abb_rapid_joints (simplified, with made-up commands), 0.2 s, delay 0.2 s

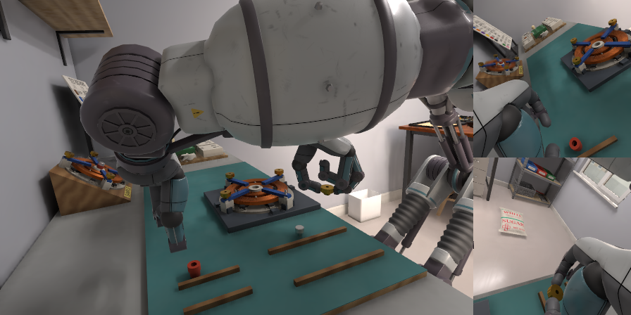R joints 120 13 -88 90 120 -71 -62, 600 205 91, 0 1 -100, -69 72 1, 9, tips 24 37 133, 27 77 135, 9 56 79. L joints 127 34 -101 53 134 -75 -77, 910 225 90, 0 0 -100, -1 100 0, 17, tips 24 -32 133, 26 -85 135, 9 -54 93. Torso joints 364. Base. Camera 923 626 313, -30 -92 -25, -94 33 -9
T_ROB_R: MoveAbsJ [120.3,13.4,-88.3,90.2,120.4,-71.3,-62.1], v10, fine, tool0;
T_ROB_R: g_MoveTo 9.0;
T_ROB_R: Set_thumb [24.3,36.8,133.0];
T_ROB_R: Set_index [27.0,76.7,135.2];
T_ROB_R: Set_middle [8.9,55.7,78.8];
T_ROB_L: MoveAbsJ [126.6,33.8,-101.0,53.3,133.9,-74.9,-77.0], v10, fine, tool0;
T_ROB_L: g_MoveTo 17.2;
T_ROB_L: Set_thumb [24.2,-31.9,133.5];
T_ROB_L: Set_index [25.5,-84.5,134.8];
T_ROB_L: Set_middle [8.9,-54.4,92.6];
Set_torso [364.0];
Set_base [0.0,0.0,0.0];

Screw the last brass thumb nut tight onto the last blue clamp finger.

T_ROB_R: MoveAbsJ [121.1,7.1,-88.7,79.9,125.6,-95.8,-96.3], v300, fine, tool0;
T_ROB_R: g_MoveTo 0.0;
T_ROB_R: Set_thumb [25.2,44.0,130.4];
T_ROB_R: Set_index [28.3,69.2,131.8];
T_ROB_R: Set_middle [8.9,55.0,79.4];
T_ROB_L: MoveAbsJ [126.8,33.8,-101.0,53.4,133.9,-74.9,-76.9], v10, fine, tool0;
T_ROB_L: g_MoveTo 17.0;
T_ROB_L: Set_thumb [24.6,-31.6,133.5];
T_ROB_L: Set_index [25.5,-84.6,134.9];
T_ROB_L: Set_middle [8.9,-54.2,92.0];
Set_torso [362.7];
